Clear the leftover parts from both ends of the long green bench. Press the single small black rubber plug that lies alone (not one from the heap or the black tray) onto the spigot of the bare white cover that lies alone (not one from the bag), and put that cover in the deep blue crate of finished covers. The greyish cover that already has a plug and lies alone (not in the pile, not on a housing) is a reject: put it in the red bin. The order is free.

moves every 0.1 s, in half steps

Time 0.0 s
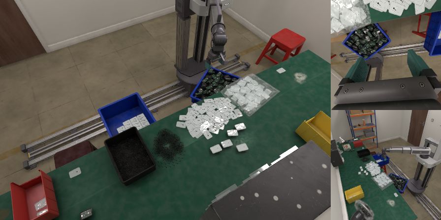C554 R570726501500600500414500450094e572677526

hold
R522500506500496500500
R554500519498488500500
R586500529496482498500
R602500533496478498500
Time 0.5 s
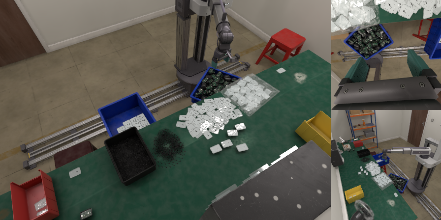C554 R583726505501600498419500442094e580677530

R610500535498476496500
R612500538498476496500
R610500537496476496500
R610500537496476496500
R610500537498476496500
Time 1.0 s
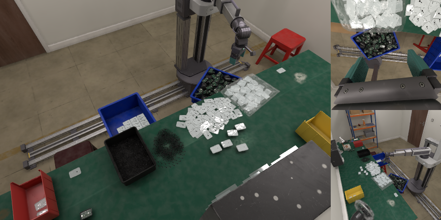C554 R611726515504600496433500426094e603677540

R612500538498474496500
R612500538498474496500
R610500537498476496500
R610500537498476496500
R609500539498476494500
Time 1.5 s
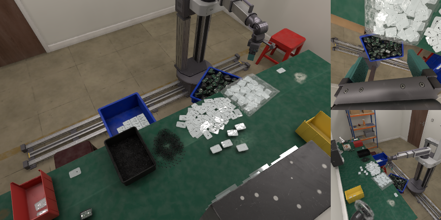C554 R640726525508600495451500413094e626677549

R609498539498476494500
R610498537498476494500
R610500537498476496500
R610500537500476496500
R610498537500476494500
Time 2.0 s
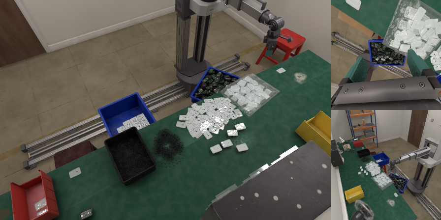C554 R669725535512599496472500404094e648677558

R608498537500476494500
R608498537498476494500
R608498537498476496500
R608498537500476496500
R608498537500476494500
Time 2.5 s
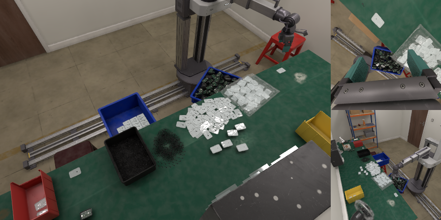C554 R694725544516599498491500400094e671677564

R608498537500474494500
R610498537500476494500
R598498533502478496500
R578498527502482496500
R550498519500488498500
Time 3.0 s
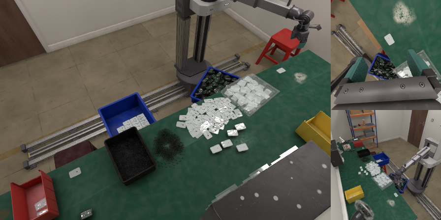C554 R720725553520598503511500401094e693677569

hold
R504500502
hold
hold
hold
R500508498e498508498
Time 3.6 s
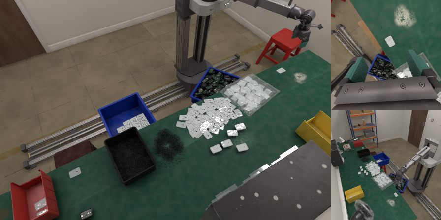C554 R723725554520598503514500401094e695677570

R500518498e498518498
R500530500e498530500
R500538500e498538500
R500550500e500544500
R500558500e502546500
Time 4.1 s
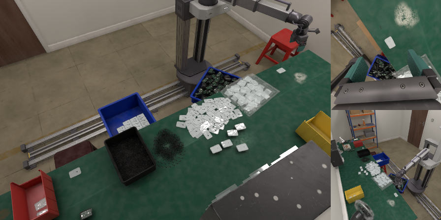C554 R723734554520598503513500401094e695685570

R500558500e502546500
R500560500e500546500
R500558500e500546500
R500558500e500546500
R500558500e498546500
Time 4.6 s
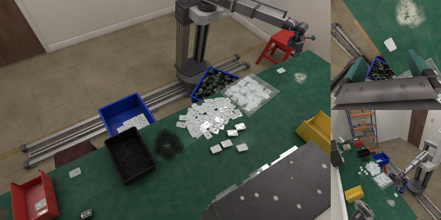C554 R723746554519598503513500401094e695697570

R500558500e498546500
R500558500e500546500
R500558500e498546500
R500558500e500546500
R500558500e500546500
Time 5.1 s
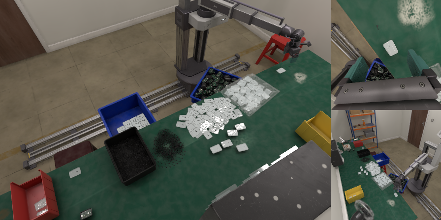C554 R723759554519598503513500401094e695710570

R500558500e500546500
R500558500e500546500
R500558500e500546500
R500554500e498546500
R500546500e496546500
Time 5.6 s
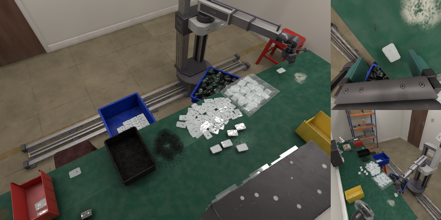C554 R723771554520598503513500401094e695722570

R500532500e496532500
R500516500e498516500
hold
hold
R542498517500500500460
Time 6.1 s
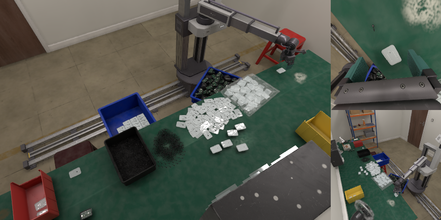C554 R724774554520598503513500401094e695727570

R586498533500500500460
R607500541500500500460
R598500537500500500460
R562500525500500498460
R526500510500500498460
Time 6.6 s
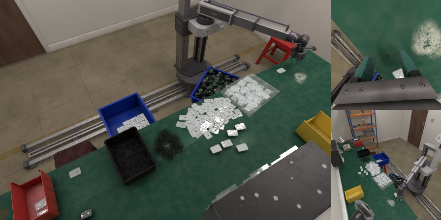C554 R745774562520598503513500401059e715727576

R502500500500500498460
R498500500500500500460
hold
hold
hold
